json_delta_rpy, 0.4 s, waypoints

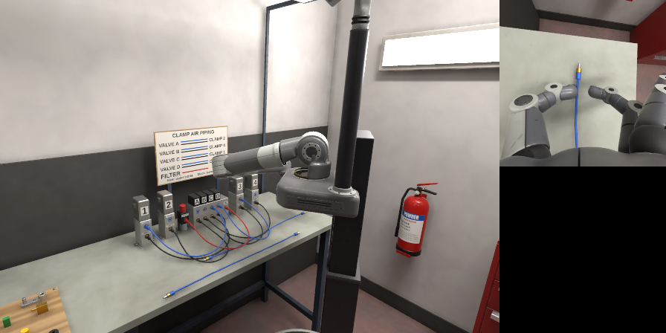R 143 -457 79, -36 -35 -86, -83 53 13, 18, tips 0 -21 158, 30 125 157, 0 19 160, -30 125 157. Base. Camera -35 1106 720, 29 -92 -27, -95 -30 2

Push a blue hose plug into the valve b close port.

{"arm": {"position": {"x": -8.6, "y": -11.4, "z": -26.4}, "rotation": {"roll": -1.0, "pitch": -0.1, "yaw": -1.5}, "thumb": {"thumb_x": 0.0, "thumb_y": 0.5, "thumb_z": 0.5}, "index": {"index_x": 0.0, "index_y": -0.1, "index_z": 0.1}, "middle": {"middle_x": 0.0, "middle_y": 0.5, "middle_z": -0.6}, "ring": {"ring_x": 0.0, "ring_y": -0.1, "ring_z": 0.1}}}
